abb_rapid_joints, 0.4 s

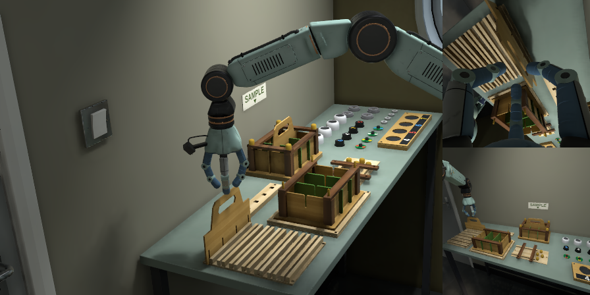R joints -18 42 61 -2 69 85, 593 192 170, 0 0 -100, 40 -92 0, 35, tips 0 -25 146, 22 13 146, -22 13 146. Torso joints 272. Base. Camera 14 1422 772, 40 -85 -35, -91 -40 -8
MoveAbsJ [-17.8,42.4,60.5,-2.4,69.3,85.0], vmax, fine, tool0;
g_MoveTo 34.7;
Set_thumb [0.0,-25.4,146.3];
Set_index [21.8,12.8,146.4];
Set_middle [-21.9,12.7,146.2];
Set_torso [272.0];
Set_base [0.0,0.0,0.0];

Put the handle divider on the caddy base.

MoveAbsJ [-17.7,43.8,62.1,-2.4,66.4,85.0], vmax, fine, tool0;
g_MoveTo 17.6;
Set_thumb [0.0,-17.2,146.4];
Set_index [14.9,8.2,146.5];
Set_middle [-14.1,7.8,146.5];
